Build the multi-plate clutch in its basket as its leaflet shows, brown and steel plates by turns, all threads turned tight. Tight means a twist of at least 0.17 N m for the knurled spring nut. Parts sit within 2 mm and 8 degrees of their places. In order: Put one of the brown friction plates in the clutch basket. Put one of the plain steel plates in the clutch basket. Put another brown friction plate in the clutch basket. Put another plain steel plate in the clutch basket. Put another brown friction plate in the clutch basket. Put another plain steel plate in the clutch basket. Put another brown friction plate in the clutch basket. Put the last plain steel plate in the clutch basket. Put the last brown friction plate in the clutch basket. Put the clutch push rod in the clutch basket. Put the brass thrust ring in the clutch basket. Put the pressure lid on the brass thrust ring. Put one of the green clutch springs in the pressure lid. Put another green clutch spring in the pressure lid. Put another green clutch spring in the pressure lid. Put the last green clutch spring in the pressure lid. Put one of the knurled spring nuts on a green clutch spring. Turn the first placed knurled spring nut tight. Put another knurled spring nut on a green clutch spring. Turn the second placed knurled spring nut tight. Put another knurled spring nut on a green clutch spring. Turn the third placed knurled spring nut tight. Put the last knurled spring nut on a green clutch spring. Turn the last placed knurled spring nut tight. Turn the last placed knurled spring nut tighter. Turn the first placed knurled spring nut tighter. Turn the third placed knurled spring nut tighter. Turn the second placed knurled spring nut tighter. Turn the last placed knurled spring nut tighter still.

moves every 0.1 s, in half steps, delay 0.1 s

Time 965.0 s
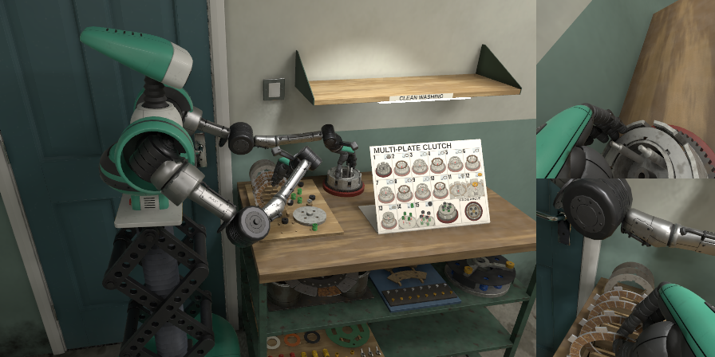C527 R503665573457589515493481598000t516540624i517554625m506545562r490543556l478542551e483650478 L578681632507600507432510428096t515521617i519405626m504407625r488405621l472403606e472637608

L501516502496506505500t500498501i502502501
hold
L498508501t500498501i501502500
L498500499
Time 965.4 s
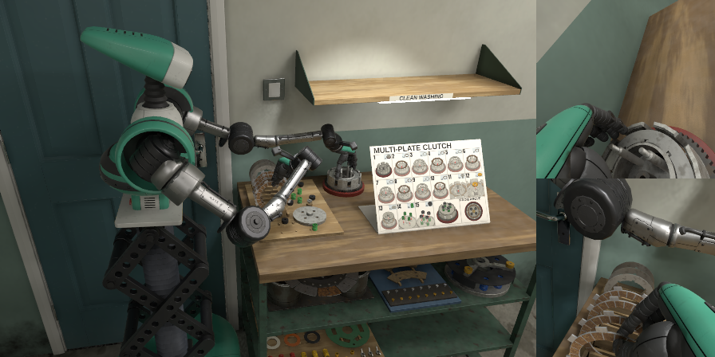C527 R504665574457589515493481598000t516540624i517554625m506545562r490543556l478542551e483650478 L579681633507600506430510430096t516519618i520406627m504404625r488401621l473404607e472637608

L500494500i501504500m500503500r500508500l499502501
L500488500l499503501
L498488499i500501500m500499500r500502500l499499500
Lt500499500i500498500m500498500r500494500l500493497
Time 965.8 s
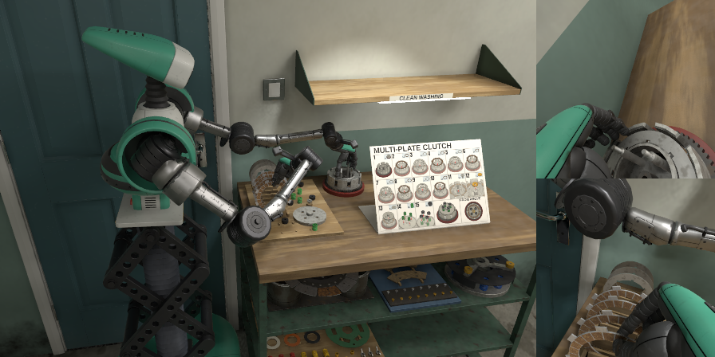C527 R504665574456589515493481598000t516540624i517554625m506545562r490543556l478542551e483650478 L579680633506600505429508430095t515518619i521410626m504407625r488408621l473408608e473637608

L498496499i500498500
Lt500506498i500493499m500496500r500496500
Lt500500501
L500496500t500496503
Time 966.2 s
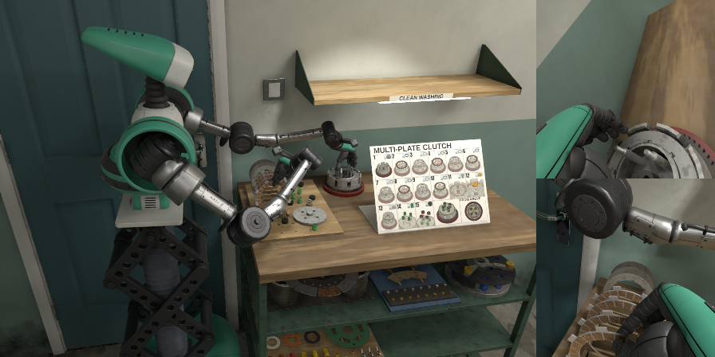C527 R504665574456589515493481598000t516540624i517554625m506545562r490543556l478542551e483650478 L578679633505600505429507430096t515521618i521404626m504403625r488401621l472401605e472637609

L499492498
L495492495497500503500t500496502
L489498489494500507500t500494503
L489502489493500509500
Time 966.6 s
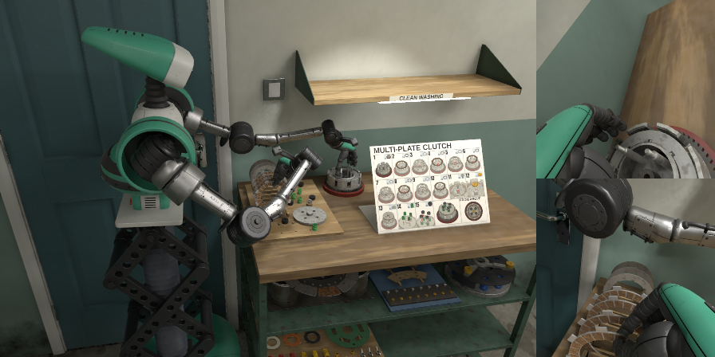C527 R504665574456589515493481598000t516540624i517554625m506545562r490543556l478542551e483650478 L578678632504600504429505430096t515514622i521401625m504401625r488401621l472401605e473637609

L491504489494500507500
L493500494t500494501
L496502499498500501500t500493502i500502501m500501500
Lt500490502i500504501m500502500
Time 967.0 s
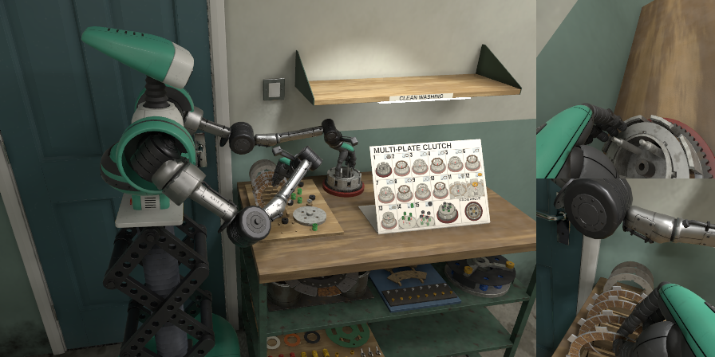C527 R504665574456589515493481598000t516540624i517554625m506545562r490543556l478542551e483650478 L576679630500600500429500430091t515507624i521401625m504401625r488401621l472401605e473637608

L500498500t500499500i500499500m500499500
Lm500499500
hold
hold
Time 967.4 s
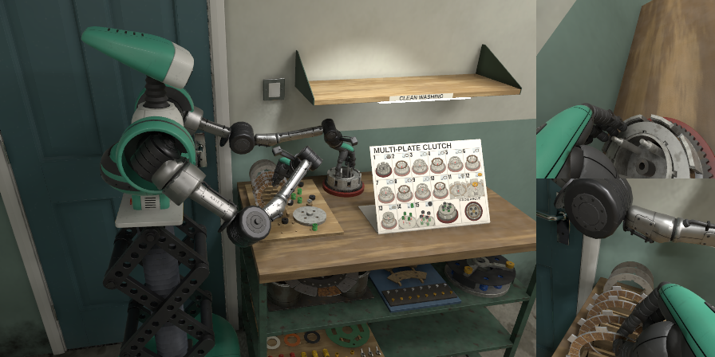C527 R504665574456589515493481598000t516540624i517554625m506545562r490543556l478542551e483650478 L576679630500600500429500430088t515504625i521401626m504401625r488401621l472401605e473637608

L500504500
L500510500502500499500
L499516498
L499516498
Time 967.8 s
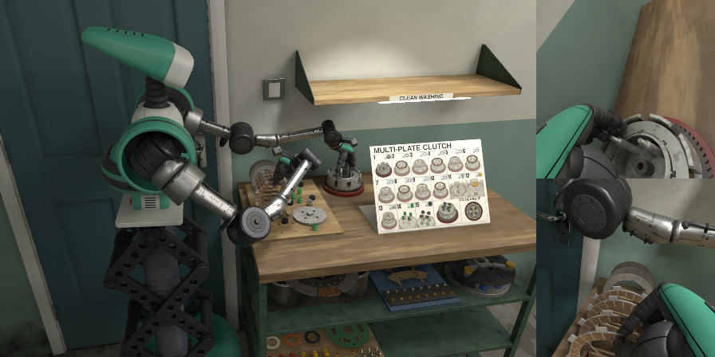C527 R504665574456589515493481598000t516540624i517554625m506545562r490543556l478542551e483650478 L576679630500600500429500430089t515505625i521401626m504401625r488401621l472401605e473637608

L498512499
L500512500
L499512502499504502500
L501512502498506501500
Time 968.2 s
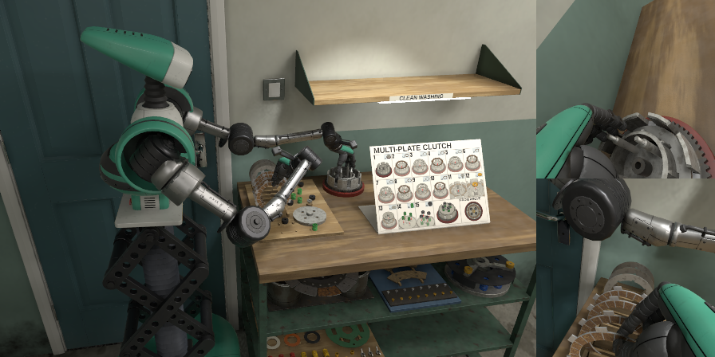C527 R504665573457589515493481598000t516540624i517554625m506545562r490543556l478542551e483650478 L576681630501600502429502430089t515505625i521401626m504401625r487401621l472401605e472638608

L501510502498506501500
L501510502498506501500
hold
Lr501499501
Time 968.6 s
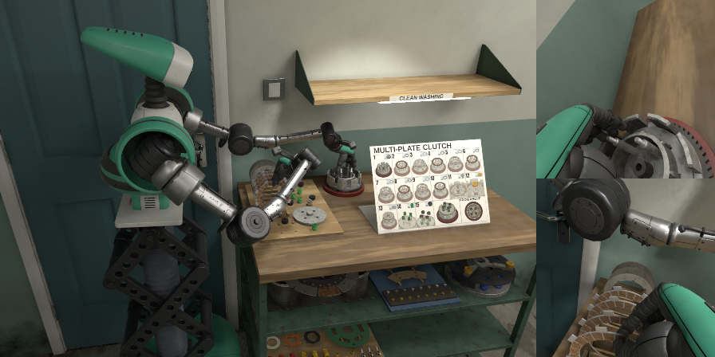C527 R504665574456589515493481598000t516540624i517554625m506545562r490543556l478542551e483650478 L576681630502600503426503433089t515505625i521401626m504401625r487401621l472401605e472638608

L499502502495502503500
L499496502
L501488502
L500484500
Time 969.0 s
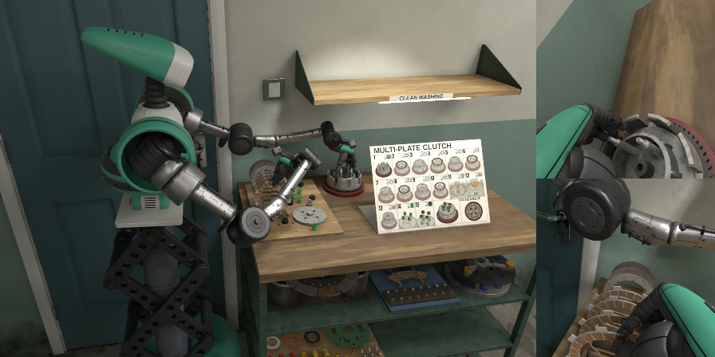C527 R504665574456589515493481598000t516540624i517554625m506545562r490543556l478542551e483650478 L576680630501600501426502433089t515505625i521401626m504401625r488400622l472401605e472638609

L500486500
L498494499500500500500
hold
Lr499501499
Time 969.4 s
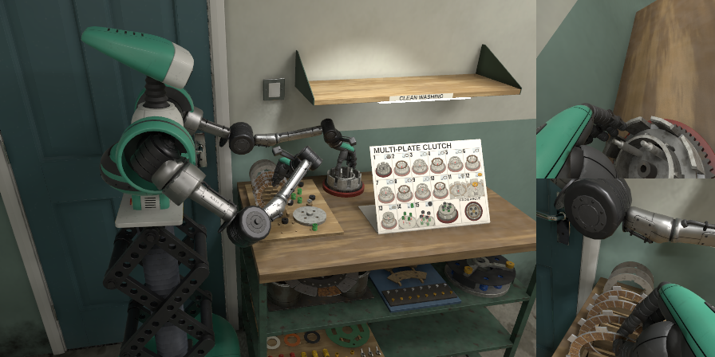C527 R504665574456589515493481598000t516540624i517554625m506545562r490543556l478542551e483650478 L576678630501600501425501433089t515505625i521401626m504401625r488400622l472401605e472637609

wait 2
R498490499 L500490500t500506499i500494499m500494500r500494500l500496498
R499480498 L501480498t500512496i500489496m500488498r500488498l500494496
R502466494499500502500 L502464494496502499500t500516493i500485493m500484494r500484495l500490493
R502454486 L504454487492506498500t502516491i500483490m500487492r500484492l500486490
